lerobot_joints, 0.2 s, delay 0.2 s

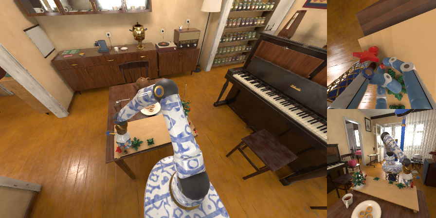R joints 2 48 45 108 -29 39 106, 402 283 63, -15 19 -97, 61 -75 -24, 20, tips 0 28 102, 11 5 147, -12 5 147. Torso joints 513. Base. Head -18 47. Camera 16 127 777, 65 -21 -73, -31 -95 0
{"j1.pos": 2.1, "j2.pos": 48.0, "j3.pos": 44.7, "j4.pos": 108.1, "j5.pos": -28.9, "j6.pos": 39.0, "j7.pos": 106.1, "grip.pos": 14, "thumb_x.pos": 0.0, "thumb_y.pos": 28.5, "thumb_z.pos": 102.2, "index_x.pos": 11.4, "index_y.pos": 5.4, "index_z.pos": 146.8, "middle_x.pos": -11.6, "middle_y.pos": 5.5, "middle_z.pos": 147.4, "t1.pos": 513.0, "forward.pos": 0.0, "left.pos": 0.0, "turn_left.pos": 0.0, "pan.pos": -17.9, "tilt.pos": 47.0}

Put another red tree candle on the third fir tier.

{"j1.pos": 4.4, "j2.pos": 45.4, "j3.pos": 46.7, "j4.pos": 108.8, "j5.pos": -26.9, "j6.pos": 41.1, "j7.pos": 104.7, "grip.pos": 3, "thumb_x.pos": 0.0, "thumb_y.pos": 28.4, "thumb_z.pos": 102.3, "index_x.pos": -0.2, "index_y.pos": 4.5, "index_z.pos": 141.4, "middle_x.pos": 0.3, "middle_y.pos": 3.6, "middle_z.pos": 142.3, "t1.pos": 513.0, "forward.pos": 0.1, "left.pos": 0.0, "turn_left.pos": 0.0, "pan.pos": -18.0, "tilt.pos": 46.9}
